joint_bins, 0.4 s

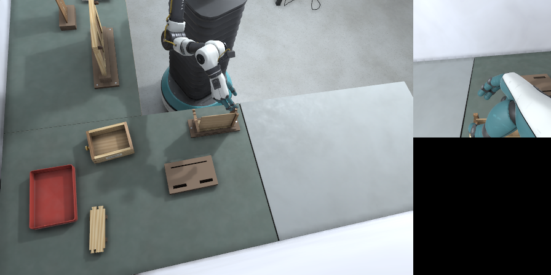R joints 17 24 114 19 -73 65, 561 -302 1032, 46 50 -74, 76 -65 3, 52, tips 15 15 125, 23 81 126, 6 83 125, -10 40 66, -21 39 60. Torso joints 383. Base. Camera 925 -874 2078, -25 32 -91, 60 80 11

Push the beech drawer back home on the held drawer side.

146 128 115 94 112 173 102 128 132 127 128 123 127 128 124 127 128 129 126 128 129 126 128 128 128 128
